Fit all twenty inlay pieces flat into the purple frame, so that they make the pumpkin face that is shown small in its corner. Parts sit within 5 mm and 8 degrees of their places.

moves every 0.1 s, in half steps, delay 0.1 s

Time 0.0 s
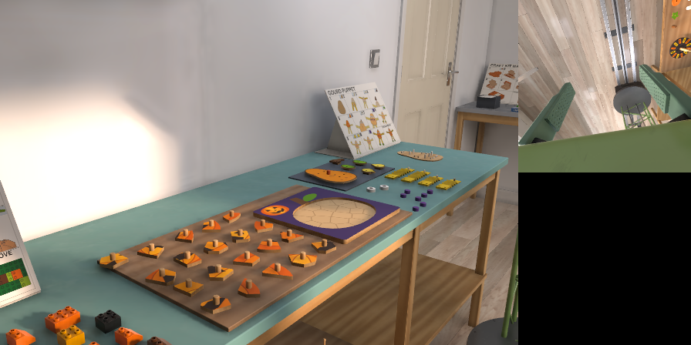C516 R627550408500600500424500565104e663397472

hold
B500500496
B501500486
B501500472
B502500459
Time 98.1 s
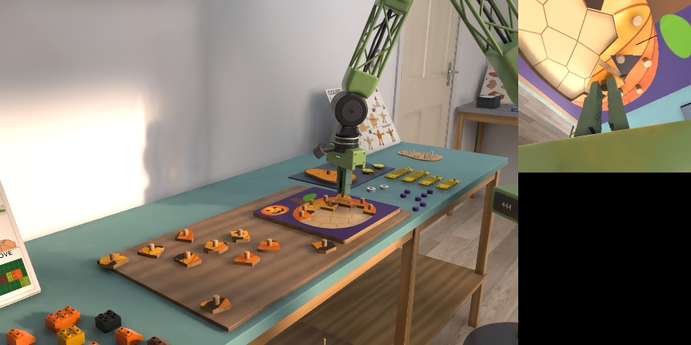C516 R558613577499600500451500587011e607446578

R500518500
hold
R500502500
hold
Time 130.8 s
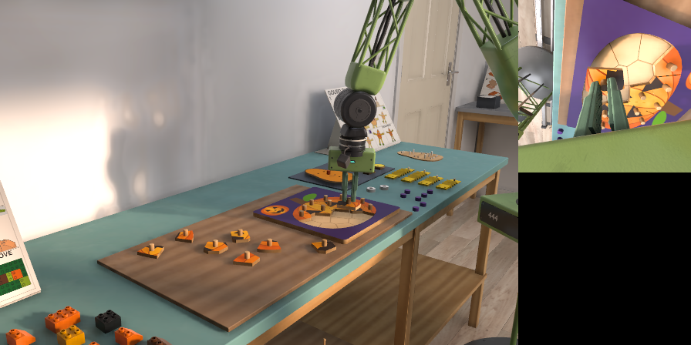C516 R556607549499600500401499516011e601437552

hold
B498499500
B491494500
B480486500
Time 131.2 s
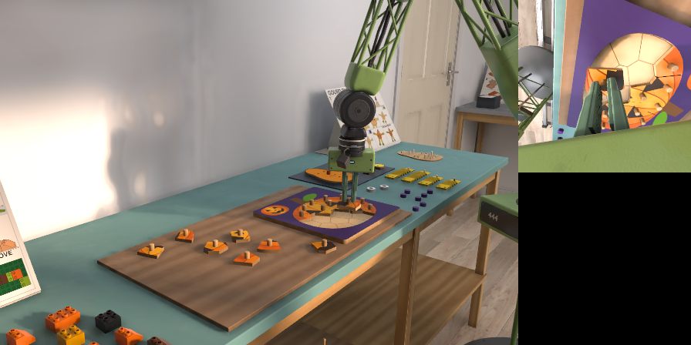C516 R556608549500600500401500516011e600437552

B470479500
B466477500
B471481500
B484489500
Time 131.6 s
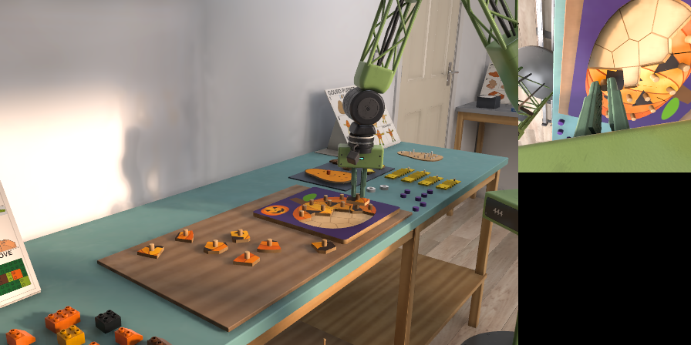C516 R565607560500600500401500516011e609437563

hold
hold
hold
hold
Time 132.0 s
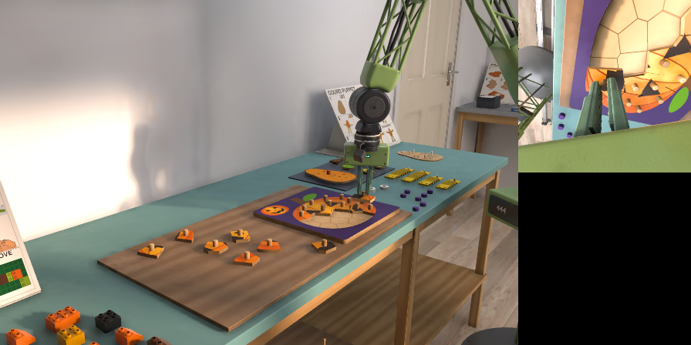C516 R568607563500600500401500516011e613437567

hold
R500502500
R500514500
R501526498
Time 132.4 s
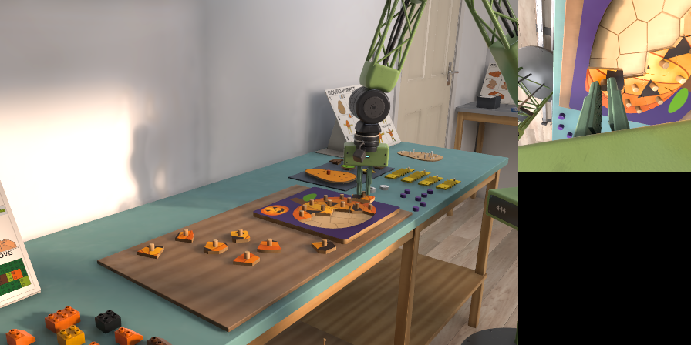C516 R568608563500600500401500516011e612437566

R501532498
R500532500
R500528500
R500520500
